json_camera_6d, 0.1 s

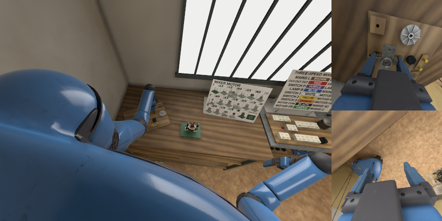R 592 318 650, 0 53 85, 87 42 -27, 94. L -112 -28 1021, 0 53 85, 32 80 -50, 59. Base. Head 30 58. Camera 921, 0 -53 -85
{"right": {"position": [0.592, 0.318, 0.650], "rotation": [0.500, -0.734, 0.460, 0.866, 0.424, -0.265], "gripper": 0.094}, "left": {"position": [-0.112, -0.028, 1.021], "rotation": [0.948, -0.269, 0.169, 0.318, 0.805, -0.501], "gripper": 0.059}, "base": [0.000, 0.000, 0.000], "head": [0.523, 1.011]}

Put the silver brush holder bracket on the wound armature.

{"right": {"position": [0.592, 0.318, 0.650], "rotation": [0.500, -0.734, 0.460, 0.866, 0.423, -0.265], "gripper": 0.094}, "left": {"position": [-0.094, -0.034, 1.011], "rotation": [0.956, -0.248, 0.156, 0.293, 0.812, -0.505], "gripper": 0.049}, "base": [0.000, 0.000, 0.000], "head": [0.523, 1.012]}
